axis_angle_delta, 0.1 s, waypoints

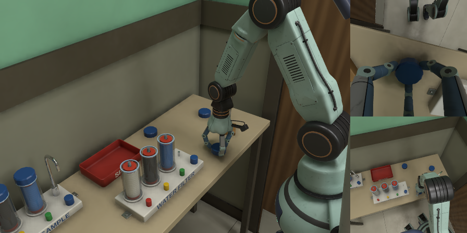R 288 -156 848, 0 0 -100, 59 81 0, 50, tips 0 -33 146, 28 17 146, -29 17 146. Base. Camera 125 817 1619, 27 -80 -54, -95 -31 -2

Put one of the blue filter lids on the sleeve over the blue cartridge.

position: 1.8 1.9 7.9; rotation: -0.01 -0.02 1.00 8.4; gripper: 3.6; thumb: 0.0 1.2 -0.3; index: -1.6 -0.9 -0.6; middle: 1.5 -0.8 -0.5
base: 0.0 0.0 0.0
